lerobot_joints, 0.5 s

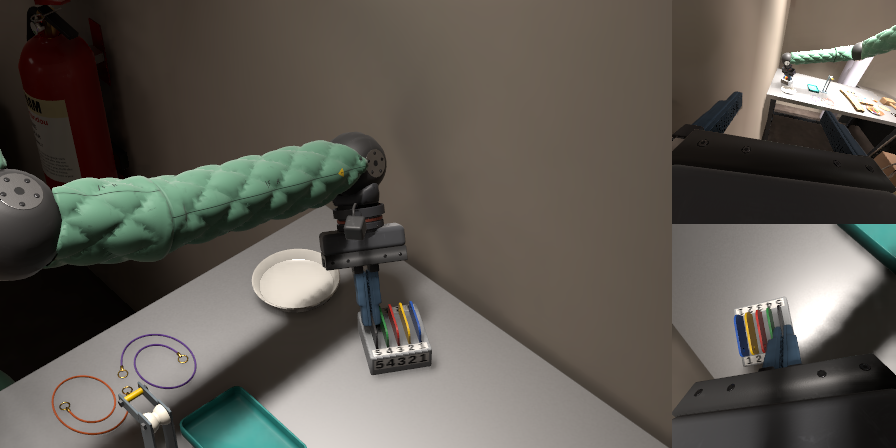R joints 10 69 -27 88 41 -94 -53, 565 -818 874, -25 -51 -82, -90 43 1, 2. L joints 10 52 -33 131 114 -33 115, 524 78 1119, 15 -99 -7, -99 -15 -1, 110. Torso joints 857. Camera -79 -1686 1962, 43 63 -65, 81 -58 -2
{"right_j1.pos": 9.5, "right_j2.pos": 69.3, "right_j3.pos": -27.5, "right_j4.pos": 88.3, "right_j5.pos": 41.0, "right_j6.pos": -93.5, "right_j7.pos": -53.2, "right_grip.pos": 2, "left_j1.pos": 9.6, "left_j2.pos": 52.1, "left_j3.pos": -33.0, "left_j4.pos": 131.2, "left_j5.pos": 114.5, "left_j6.pos": -32.9, "left_j7.pos": 115.4, "left_grip.pos": 100, "t1.pos": 856.6}

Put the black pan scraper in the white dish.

{"right_j1.pos": 7.8, "right_j2.pos": 73.8, "right_j3.pos": -25.4, "right_j4.pos": 93.8, "right_j5.pos": 43.9, "right_j6.pos": -94.0, "right_j7.pos": -52.0, "right_grip.pos": 0, "left_j1.pos": 9.5, "left_j2.pos": 52.1, "left_j3.pos": -33.0, "left_j4.pos": 131.2, "left_j5.pos": 114.5, "left_j6.pos": -32.9, "left_j7.pos": 115.4, "left_grip.pos": 100, "t1.pos": 856.6}
